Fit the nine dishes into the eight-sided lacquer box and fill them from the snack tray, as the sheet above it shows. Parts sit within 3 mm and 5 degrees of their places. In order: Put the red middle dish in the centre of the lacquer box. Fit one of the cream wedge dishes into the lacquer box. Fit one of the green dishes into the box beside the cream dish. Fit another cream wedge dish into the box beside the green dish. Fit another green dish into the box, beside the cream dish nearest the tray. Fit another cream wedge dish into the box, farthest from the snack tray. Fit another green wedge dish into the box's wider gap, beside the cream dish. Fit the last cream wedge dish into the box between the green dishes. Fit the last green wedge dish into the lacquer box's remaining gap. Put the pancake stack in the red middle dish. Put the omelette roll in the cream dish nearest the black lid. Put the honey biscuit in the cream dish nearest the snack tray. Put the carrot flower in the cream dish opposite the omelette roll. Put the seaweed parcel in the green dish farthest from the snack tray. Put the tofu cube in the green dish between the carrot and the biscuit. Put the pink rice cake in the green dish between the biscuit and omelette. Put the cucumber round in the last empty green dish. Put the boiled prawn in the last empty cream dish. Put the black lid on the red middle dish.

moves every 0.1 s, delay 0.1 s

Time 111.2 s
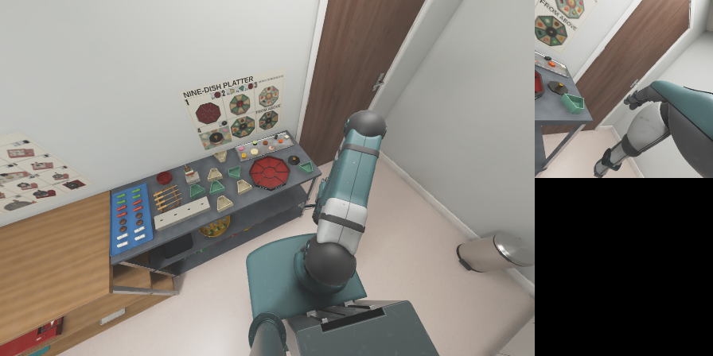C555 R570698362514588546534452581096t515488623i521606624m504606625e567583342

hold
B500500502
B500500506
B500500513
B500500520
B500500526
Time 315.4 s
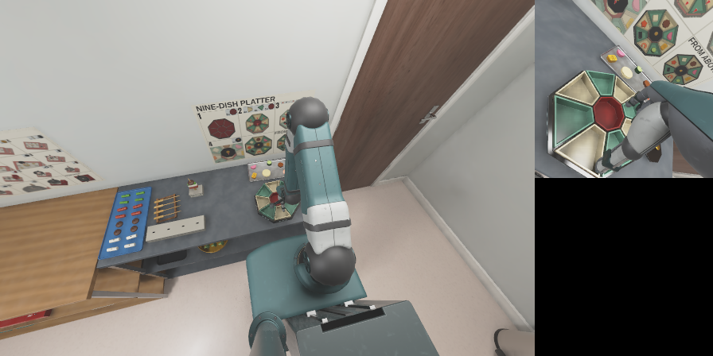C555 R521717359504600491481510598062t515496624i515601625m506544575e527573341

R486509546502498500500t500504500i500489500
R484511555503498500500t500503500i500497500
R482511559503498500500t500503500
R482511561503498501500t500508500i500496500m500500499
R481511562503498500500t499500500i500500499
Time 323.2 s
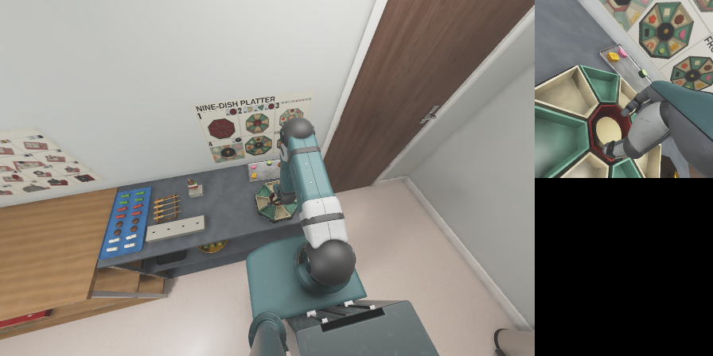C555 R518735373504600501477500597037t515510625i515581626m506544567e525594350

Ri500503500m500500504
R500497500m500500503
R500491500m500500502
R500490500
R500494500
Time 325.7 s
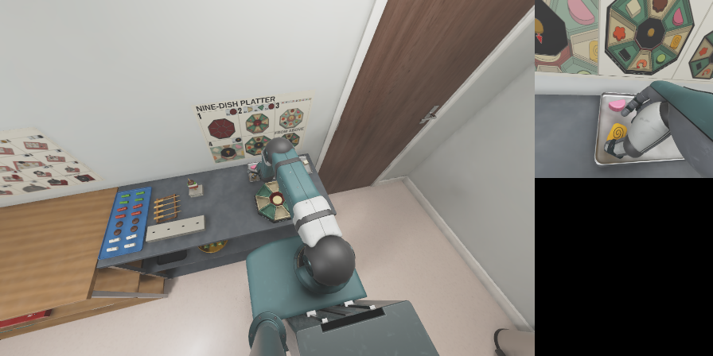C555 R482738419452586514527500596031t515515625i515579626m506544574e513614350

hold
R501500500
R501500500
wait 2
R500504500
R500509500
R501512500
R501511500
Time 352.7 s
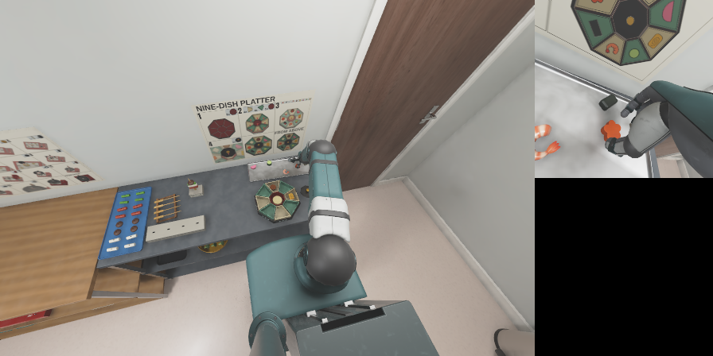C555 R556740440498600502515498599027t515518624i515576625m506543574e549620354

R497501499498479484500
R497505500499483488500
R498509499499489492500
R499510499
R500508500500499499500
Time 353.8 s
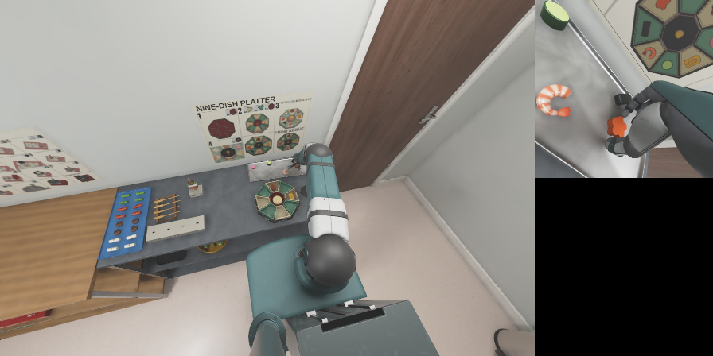C555 R555744439519598502485500599026t515518624i515576625m506543574e548624354

Rt500504500i500496500
Rt500504500i500496500
Ri500496500
Rt500503500i500496500
Rt500503500i500499500
Rt500502500i500498500
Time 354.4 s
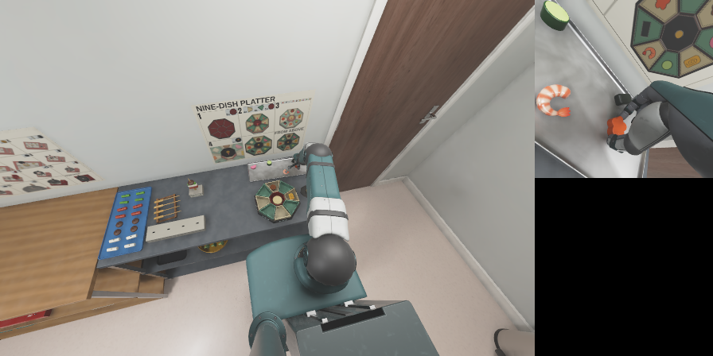C555 R555744439519598502485500599018t516524624i515571625m506543574e548624354

Rt500503499i500496499m500500497
Rt500503499i501494499
R500496500t500504499m500500497
R500490500m500500497
R500481500i500497500
R499474499m500501498
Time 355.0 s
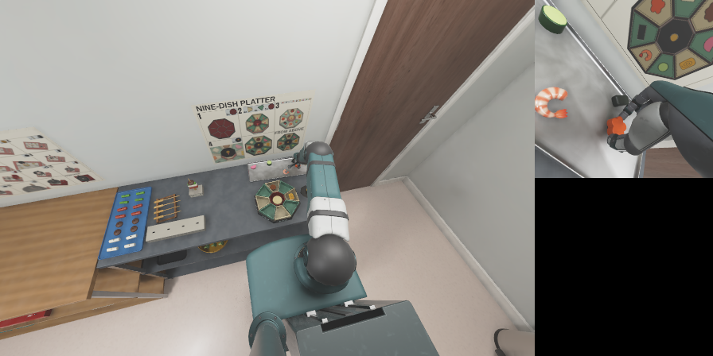C555 R555741439519598502485500599017t516524624i516569625m506543569e548622354

R493473492500498500500
R481477478500496500500
R470484464500495500500i500495499m500500499
R463492456499494500500
R460499452499493500500
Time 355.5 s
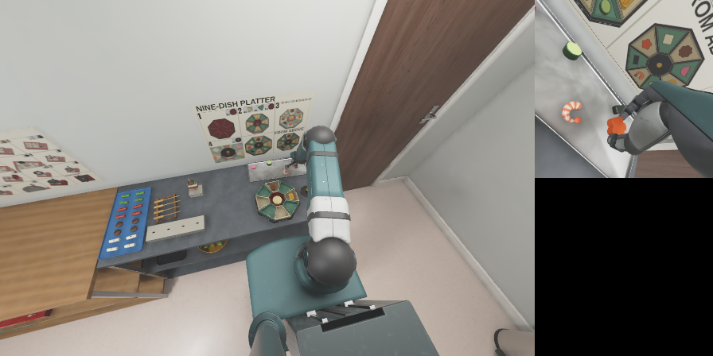C555 R546730429519598504480499598017t516525624i515569626m506544567e544604353

R459502451499492500500
R458502451499492501500
R458501451499493501500
R457501450499493502500
R458501451499492502500
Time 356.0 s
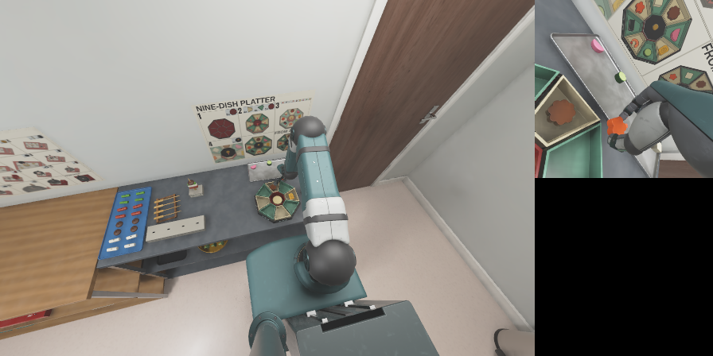C555 R523730401517598506466500594017t515525624i515569625m506544567e530592350

R458500451499492502500
R457501451499492502500
R459501452498492503500
R460501454498492503500
R466503461499493503500
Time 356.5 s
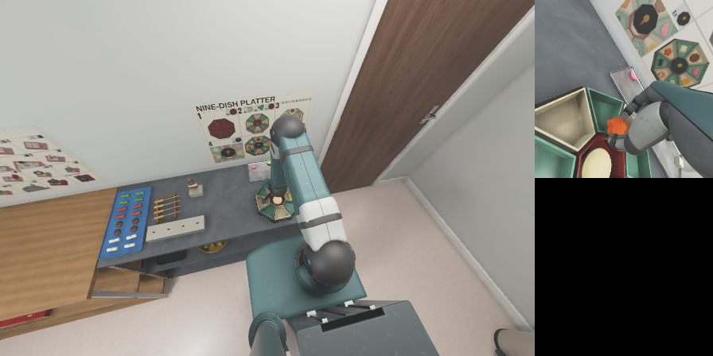C555 R505730378513599507454500589017t515525624i515569625m506544567e518590347

R475508471499495502500
R485509483499497502500
R493506492499499501500
hold
hold
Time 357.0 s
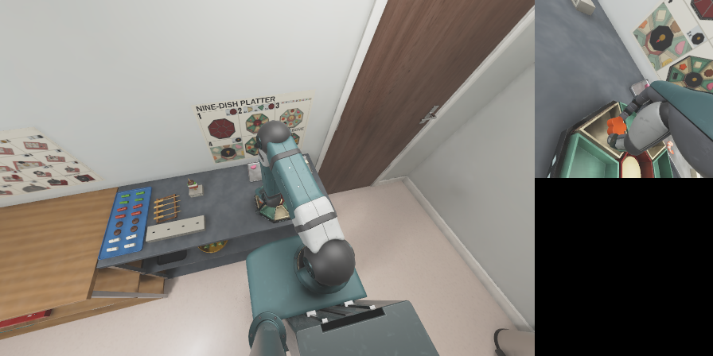C555 R496733367510599506448499585017t515525624i515569625m506544567e508593344

hold
hold
R499502501
R499505501500499500500
hold
hold
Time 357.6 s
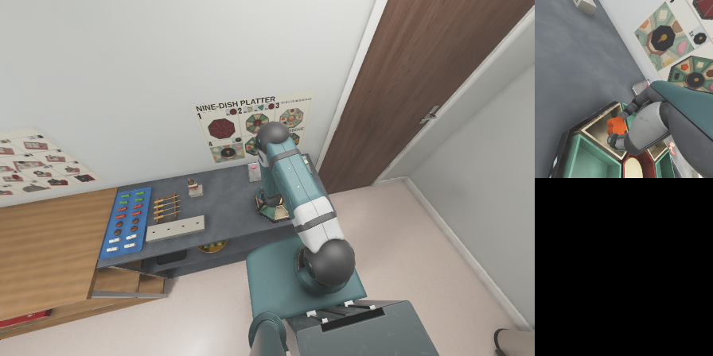C555 R495735368510599506447500585017t515525624i515569625m506544567e507594344

hold
R501500500
R501501500500500500500
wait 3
Rt500502500i500498500
Rt500501500i500499500
Rt500498500i500502500
Rt500496500i500504500
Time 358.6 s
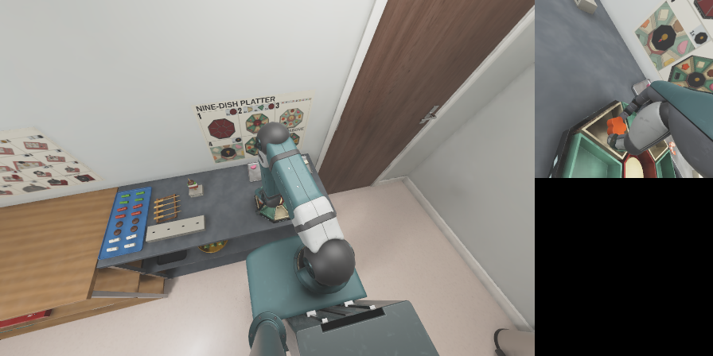C555 R495735368510599506447500585018t515524624i515569626m506544567e507594345

Rt500496500i500504500
Ri500504500m500500501
Rm500499504
Rt500499500m500499505
R500496500m500500505
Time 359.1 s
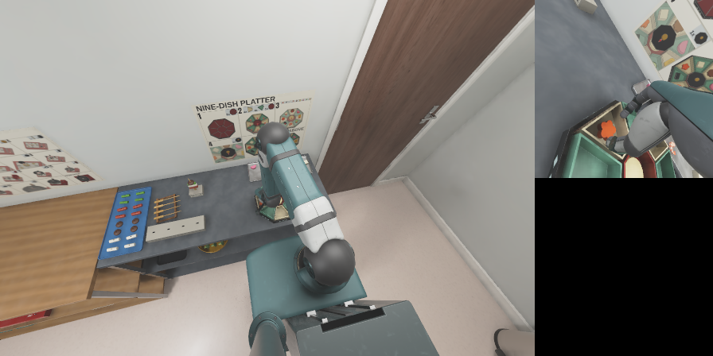C555 R495735368510599507447500585024t515520624i515575626m506543570e507594345

R500491500
R500490499
Rm500500501
hold
Rm500500501
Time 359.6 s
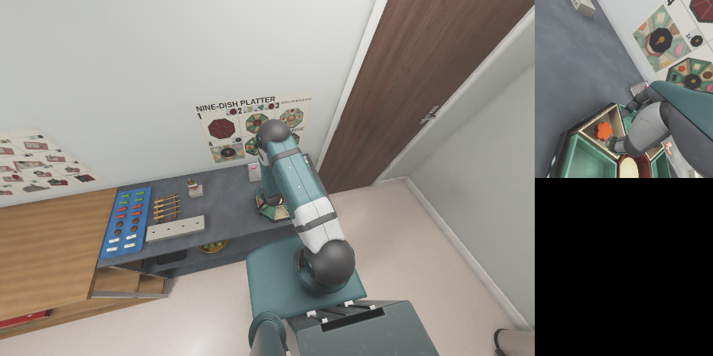C555 R495732367510599507447500585025t515520624i515575626m506543574e508591344

hold
R504499507500503501500t500496501i500503500
R512499518500507502500
R520499531500511503500t500497500
R528499541499515504500
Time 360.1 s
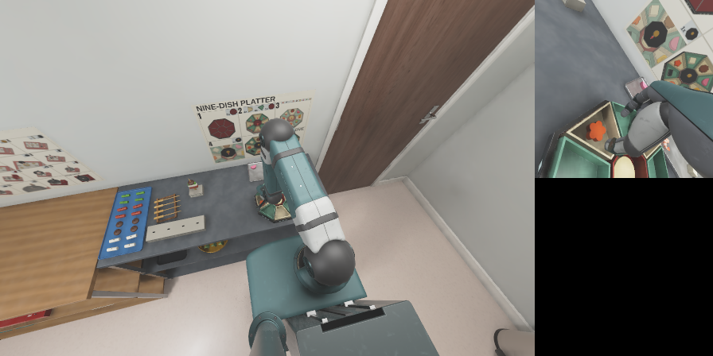C555 R499732374508600506455498589029t515516625i515578626m506544574e512591346

R533499549499518505500
R536499553500519506500
R537498555500519507500
R539498555500520507500
R539498554500519508500
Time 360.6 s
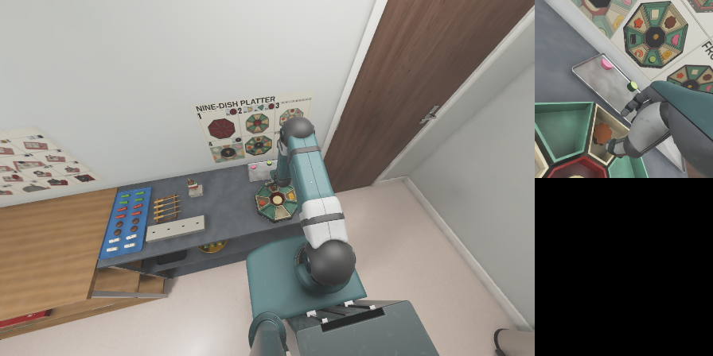C555 R515731399499600503485497599030t515516624i515578626m506544574e525593349

R539499554501519508500
R539498555501519508500
R539499554501519509500
R539498554502519509500
R539499554502519510500
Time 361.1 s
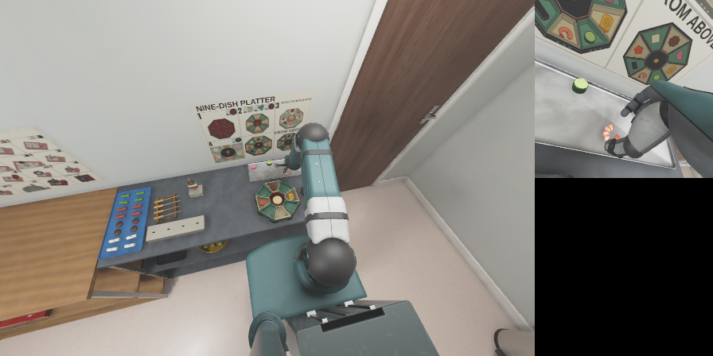C555 R535730430483598507523497597030t515516624i515578626m506544574e540604353

R537501551502518510500
R535504548503517509500
R527510537503513507500
R516519520502507504500
R506519507
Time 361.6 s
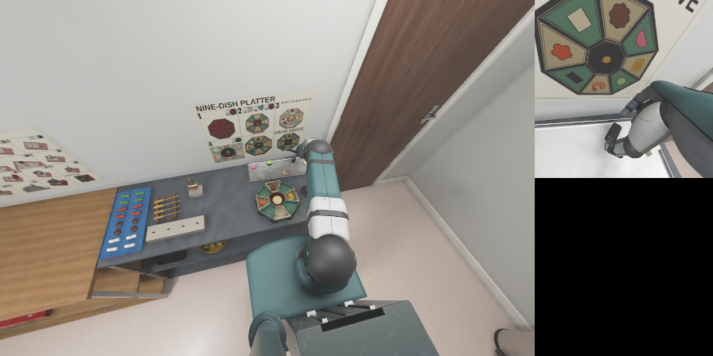C555 R549734451472595514547500588030t515516624i515578626m506544574e547623354

R502511501
hold
hold
hold
R500500501499495496500t500498500i500501500
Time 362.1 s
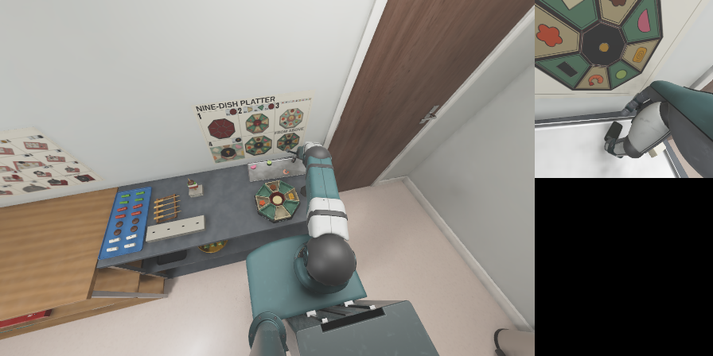C555 R550737451472595515547500588030t515516624i515578626m506544574e547627354

R499501502497489491500
R498502502496483487500
R498503501495480484500
R498505501495477483500
R497506502496478484500
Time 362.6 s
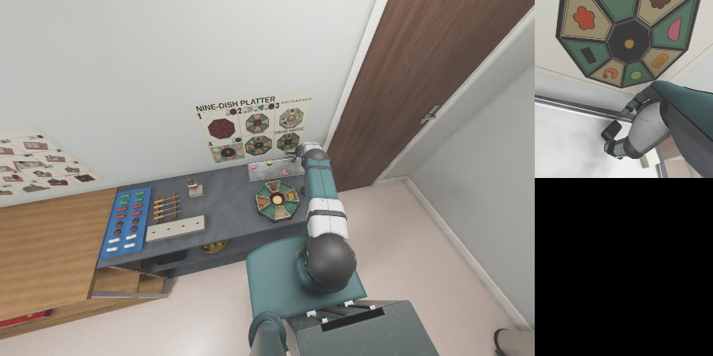C555 R550739452493600503518498598032t515514624i515579626m506544574e546631353

R498509499497486490500
R499510497
R500508493
R499503491
R499500491500500500500
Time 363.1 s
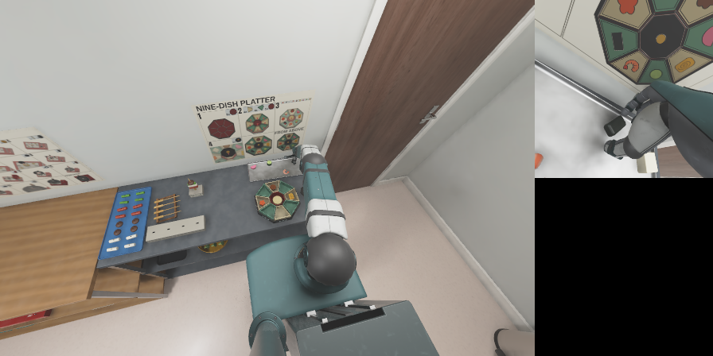C555 R550742450501600500506500600032t515514624i515579626m506544574e546635352

R499497493
R500492497
R500489499
hold
R500497500
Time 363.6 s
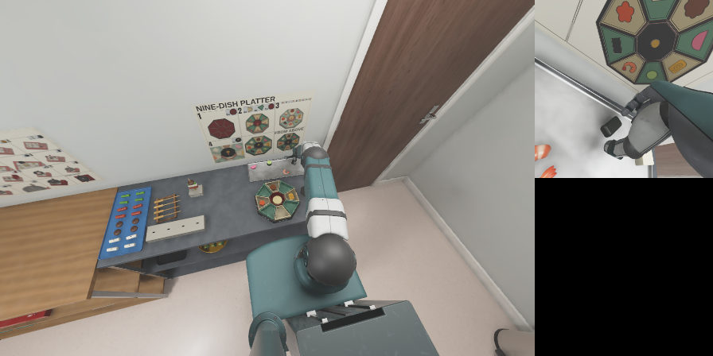C555 R550739448501600500506500600032t515514624i515579626m506544574e546628354

hold
hold
R500500501501506504500t500502500i500498500
R501500501502512509500i500499500
R502501502503518513500t500501500
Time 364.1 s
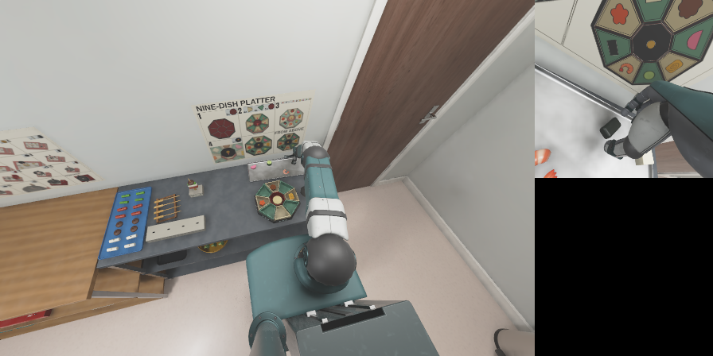C555 R549739448496600502514499599030t515515624i515578626m506544574e546627354

R502502502503521515500
R501507501503518513500
R501511501502512509500
R501513500
R501511500
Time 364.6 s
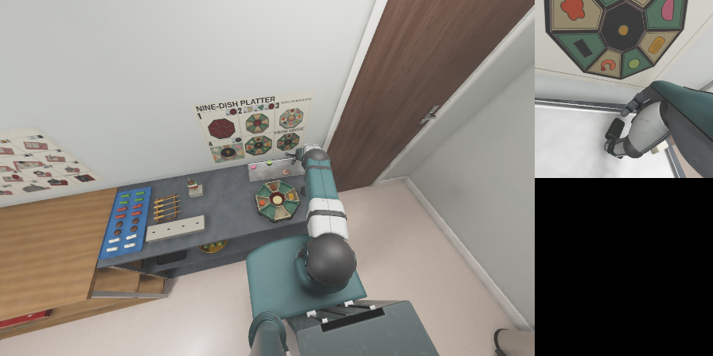C555 R549743449478597509539500592030t515516624i515578626m506544574e547631353

R500507499500500500500
hold
hold
Rt500505500i500494500
hold
Ri500494500
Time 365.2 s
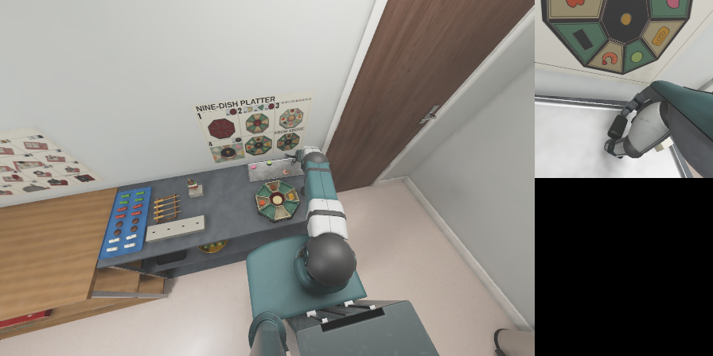C555 R549744449478597509539500592027t515518624i515575626m506544574e547633353

Rt500504500i500494500
Rt500504500i500494500
Rt500499500i500498499
Rt500504499i500495498m500500499
Rt501508499i501491498m500500497
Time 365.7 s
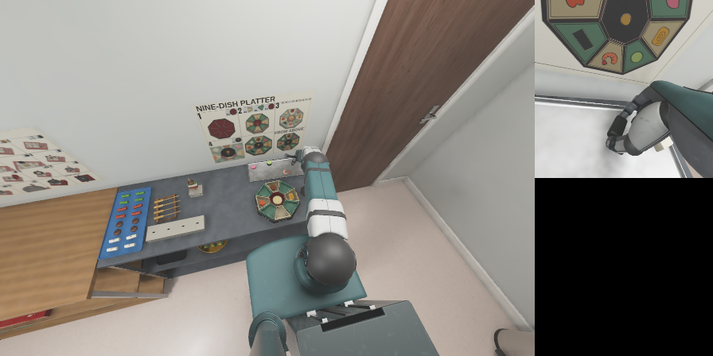C555 R549744449478597509539500592022t515520625i515570626m506544574e547633353

Rt501511498i501490498
Rt501511498m500500497
R500500501500498498500t501511498i501490498m500500497
R499500501499493495500m500500497
R498499501497487490500m500500497
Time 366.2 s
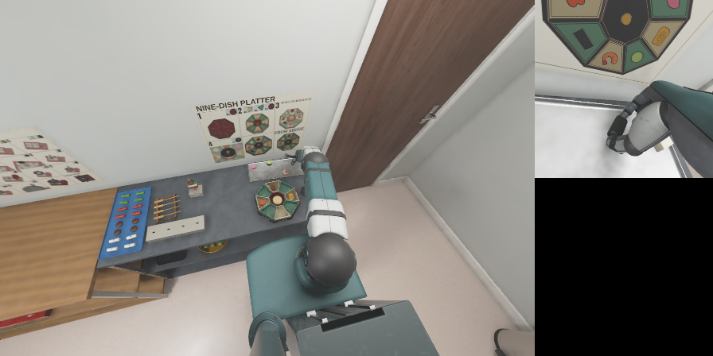C555 R549744449480598508537500593019t515522624i515569625m506544570e547634353

R497499501497481486500m500500497
R497500501497477484500
R496500501498476482500t500510498m500500497
R496500500499475482500
R497500499501474481500
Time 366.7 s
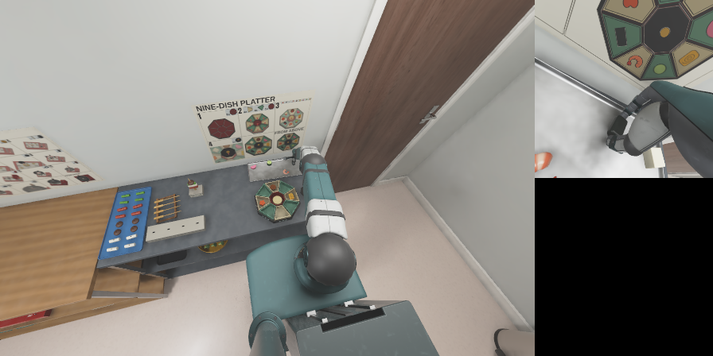C555 R549744449505600501500499600019t516522624i515569625m506544565e545635352

R497501499503474480500m500501498
R496502498505475480500
R496502497507476480500
R497503496509478480500
R498503497510481482500
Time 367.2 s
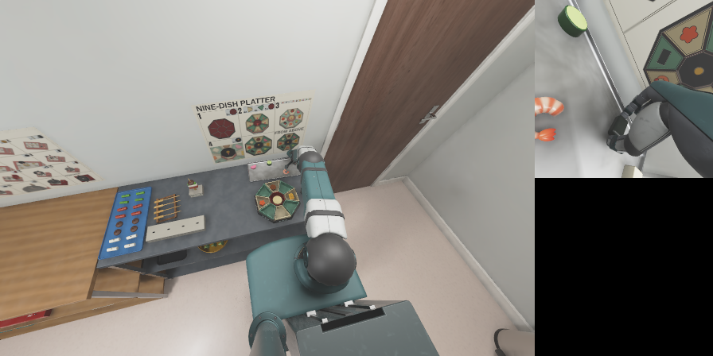C555 R548744449534593516460499592019t515522624i515569625m506545563e543632353

R499503497508486486500
R499502498505492491500
R500501499503496496500
R500501499501499499500
hold
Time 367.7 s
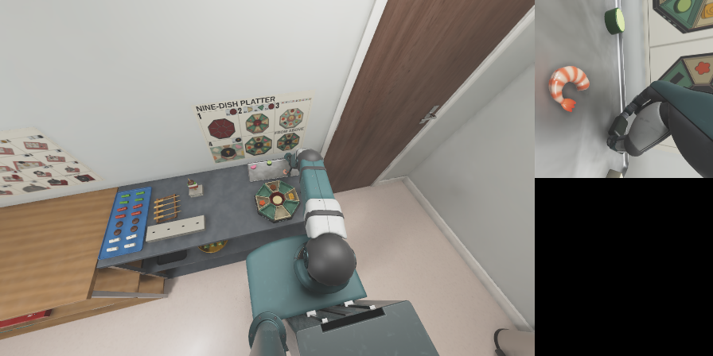C555 R548744449548580536440500580019t515522624i515569625m506545563e541631353

hold
Rt501505499i501495499
Rt501500500i500499500
Rt500498500i500502500
Rt500496500i500504500
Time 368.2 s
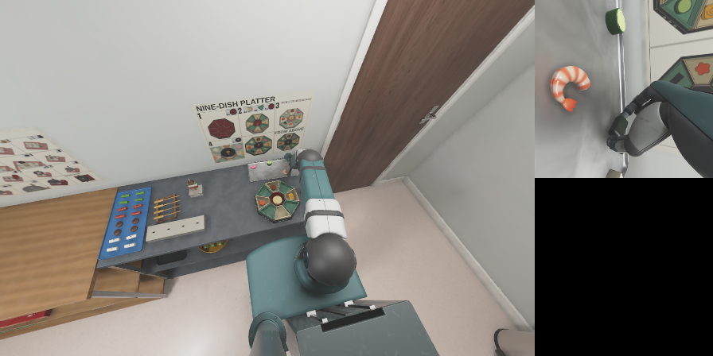C555 R548744449547581535440500580021t515521624i515570626m506545563e541631353

Rt500494500i500507500m500499503
R500500501m500500506
Rt500498500m500500506
Ri500501500m500500506
R500499500t500501500m500499505
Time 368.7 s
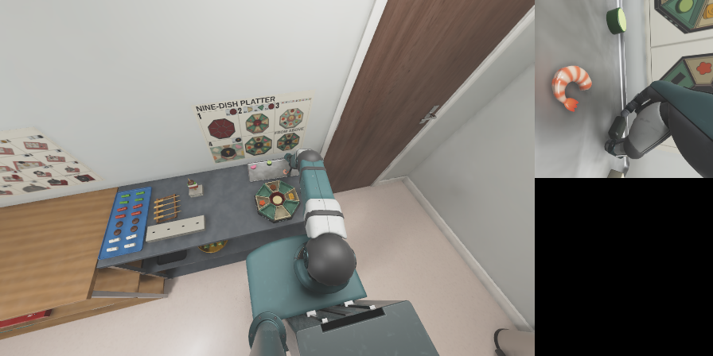C555 R548745449547581535440500580030t515516624i515577626m506544569e541632353

R500498500m500499504
R500498500
hold
Rm500500501
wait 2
R502498500
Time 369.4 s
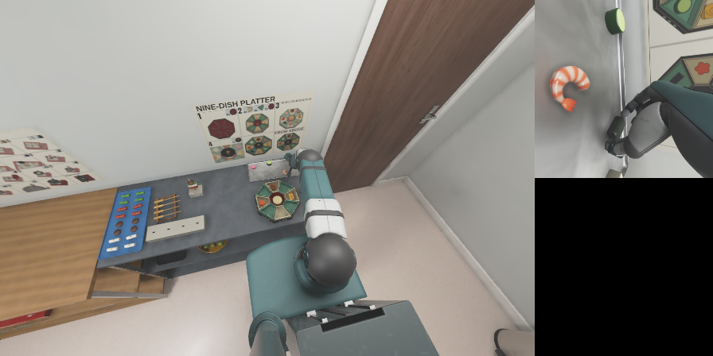C555 R548744449547581535440500580029t515516624i515577626m506543574e541631353

R503497501499501501500
hold
hold
hold
Rt500505500i500495500
hold
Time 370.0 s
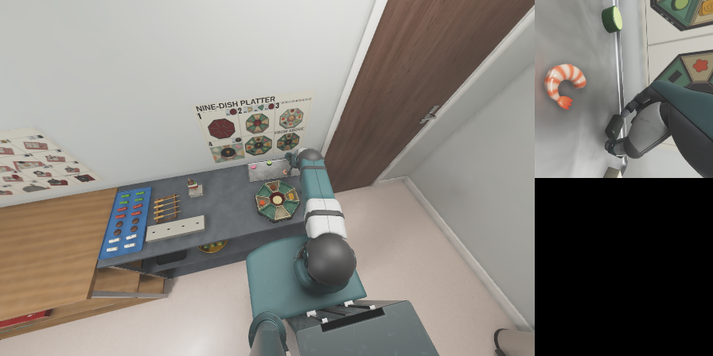C555 R549743449547581534441500581028t515517624i515577626m506543574e542630353

Ri500494500
Rt500504500i500494500
Ri500494500
Rt500501500i500497499
Rt501503500i501496499m500500498
Rt501504499m500500497
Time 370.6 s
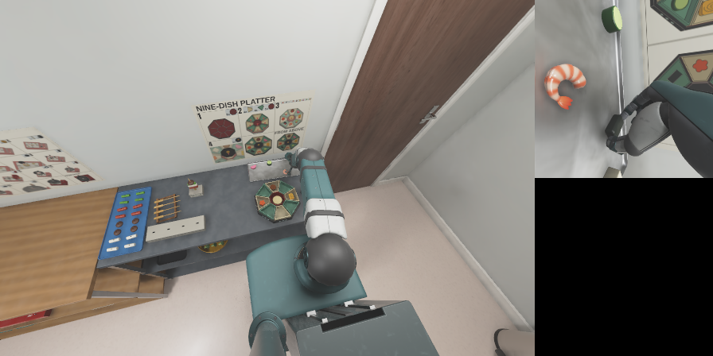C555 R549743449547581534441500581021t515521624i515570626m506543574e542630353

R500496500t501506499i501495499m500500497
R500488499m500500497
R500478499
R499470498i500495499m500500497
R494471486500499500500
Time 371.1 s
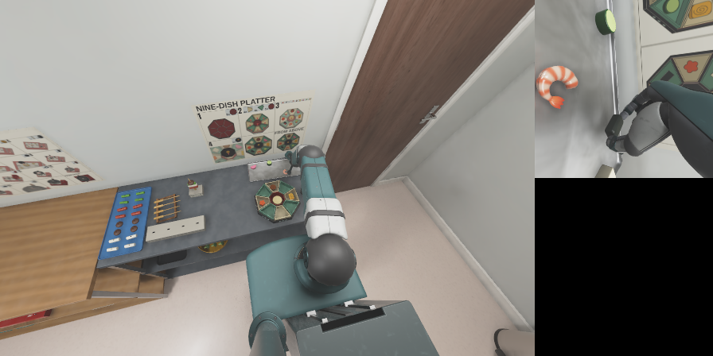C555 R549737448547581534441500581020t515521624i516570625m506543570e542621354

R484479465500497499500
R476488447499495499500
R473495439499494499500
R472500436499494499500
R472502436500493499500
